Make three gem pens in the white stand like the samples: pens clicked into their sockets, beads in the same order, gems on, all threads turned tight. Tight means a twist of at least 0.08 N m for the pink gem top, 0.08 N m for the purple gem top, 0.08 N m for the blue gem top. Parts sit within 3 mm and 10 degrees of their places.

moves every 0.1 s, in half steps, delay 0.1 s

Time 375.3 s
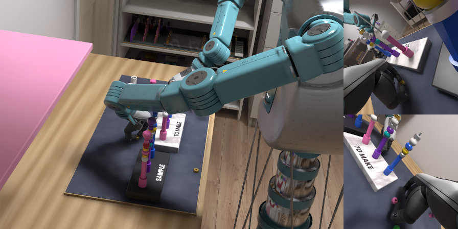C529 R527726673496600499402496482017t517525606i517569607m507544574e573636734 L495730622490599512440503420003t518466606i518441608m507455564e534655561

L498432494500496500500e482468445
L496418484502488499500e480458430
L492408475501480497500
L492402469501474497500
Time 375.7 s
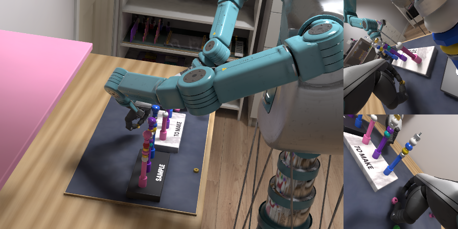C529 R527726673496600499402496482017t517525606i517569607m507544574e573636735 L494718621489599512444503417003t518466606i518441608m507455564e531649550

L495408472501470497500
L503424477500466496500
L511442485500464496500
L518458491500462496500e505466450
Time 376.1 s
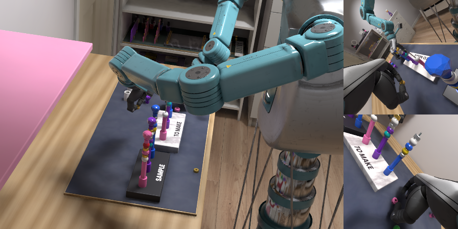C529 R527726673496600499402496482017t517525606i517569607m507544574e573636734 L493699615488599509463504407003t518466606i518441608m507455564e530640535

L522470495498462496500
L526476500500462496500
L528480504500462496500
L529484503500462496500
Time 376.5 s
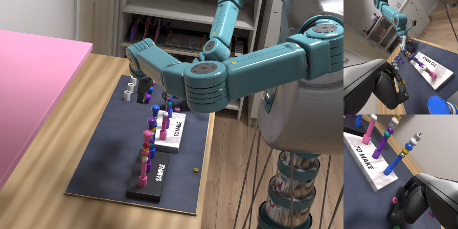C529 R527726673496600499402496482017t517525606i517569607m507544574e573636735 L498692614488599506490505401003t518466606i518441608m507455564e531633525

L530488505500464496500
L531492507500464496500
L534494508500462496500
L534496508500462496500
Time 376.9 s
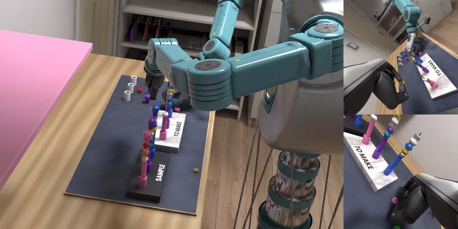C529 R527726673496600499402496482017t517525606i517569607m507544574e573636735 L504689615490599503516504401003t518466606i518441608m507455564e532630522

L532496509501462497500
L532496509499462498500e497512510
L527498508499466498500
L520502507501474497500
